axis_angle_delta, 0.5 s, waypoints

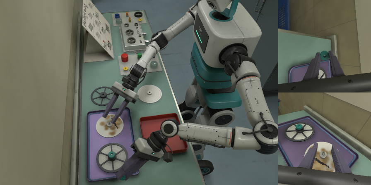R 594 257 943, 56 62 -55, 74 -68 0, 44. L 536 550 980, 70 36 -62, 62 13 77, 27. Camera 497 879 1813, -5 -66 -75, -100 8 0

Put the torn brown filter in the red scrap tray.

right position: 0.4 0.4 -3.4; rotation: -0.54 -0.60 -0.59 0.1
left position: 0.0 0.0 0.0; gripper: 1.8
